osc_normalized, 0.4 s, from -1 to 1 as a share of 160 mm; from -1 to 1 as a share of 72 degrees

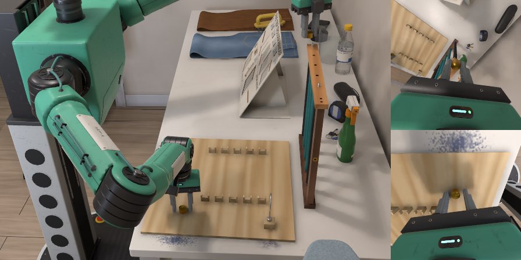R 368 -217 780, 0 1 -100, -99 -17 0, 36. L 729 193 1147, 1 0 -100, 90 43 0, 22. Base. Camera 580 -1228 1757, -13 81 -57, 99 12 -5

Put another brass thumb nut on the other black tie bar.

[-0.001, -0.002, -0.024, 0.000, 0.000, 0.000, 0.35, 0.000, 0.000, 0.000, 0.000, 0.000, 0.000, 0.78, 0.000, 0.000, 0.000]
